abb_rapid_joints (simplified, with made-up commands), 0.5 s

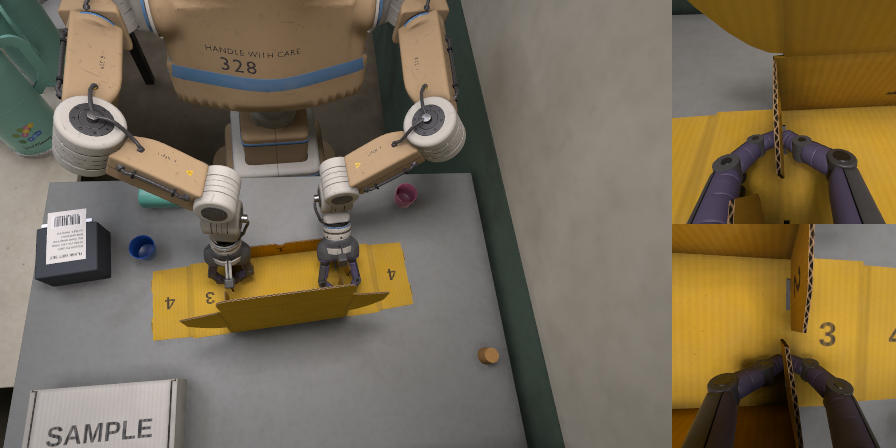R joints 100 5 -117 84 -66 -6 -100, 469 -130 18, 27 -7 -96, -1 -100 7, 0, tips 0 -6 143, 0 6 146. L joints 93 2 -125 92 -55 -51 -91, 532 109 16, 77 1 -64, 1 -100 -1, 0, tips 0 4 144, 0 -9 146. Torso joints 434. Base. Camera 697 -19 960, -33 14 -93, 13 99 10
T_ROB_R: MoveAbsJ [100.0,4.6,-116.9,84.5,-65.9,-6.0,-99.7], v10, fine, tool0;
T_ROB_R: g_MoveTo 0.0;
T_ROB_R: Set_thumb [0.0,-5.8,143.5];
T_ROB_R: Set_index [0.0,6.4,145.8];
T_ROB_L: MoveAbsJ [92.6,2.4,-124.7,91.6,-55.1,-50.6,-90.7], v10, fine, tool0;
T_ROB_L: g_MoveTo 0.0;
T_ROB_L: Set_thumb [0.0,3.6,143.6];
T_ROB_L: Set_index [0.0,-8.7,146.2];
Set_torso [433.9];
Set_base [0.0,0.0,0.0];

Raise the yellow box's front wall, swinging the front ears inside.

T_ROB_R: MoveAbsJ [99.7,4.6,-117.1,84.3,-65.5,-6.3,-99.7], v10, fine, tool0;
T_ROB_R: g_MoveTo 8.1;
T_ROB_R: Set_thumb [0.0,-14.3,144.5];
T_ROB_R: Set_index [0.0,14.0,146.5];
T_ROB_L: MoveAbsJ [91.7,2.1,-126.0,91.3,-53.2,-52.5,-91.4], v20, fine, tool0;
T_ROB_L: Set_thumb [0.0,-24.1,124.7];
T_ROB_L: Set_index [0.0,36.2,111.3];
Set_base [-0.2,0.0,0.0];
